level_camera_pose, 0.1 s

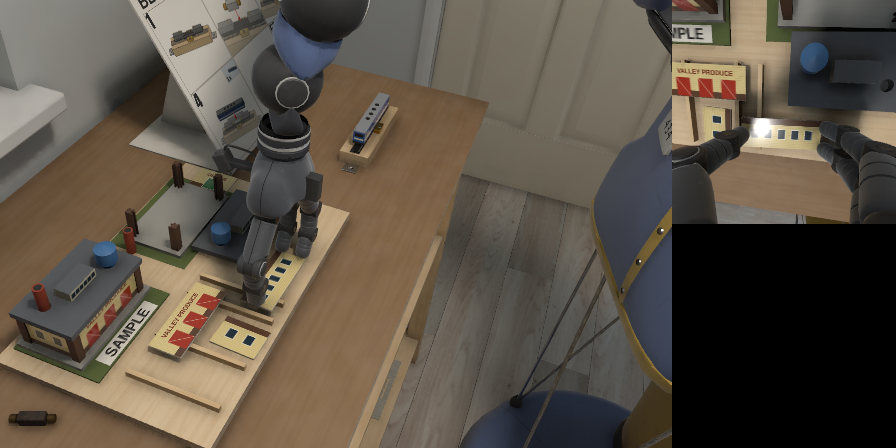R -39 625 609, -4 100 -9, 36 10 93, 90, tips 0 -57 177, 15 55 178, -15 56 178. Camera 667, 4 67 74, 100 -6 0
R490656402496600491536510593090t500500500i500500500m500500500

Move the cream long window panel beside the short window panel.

R490657402496600491536510593091m500499500
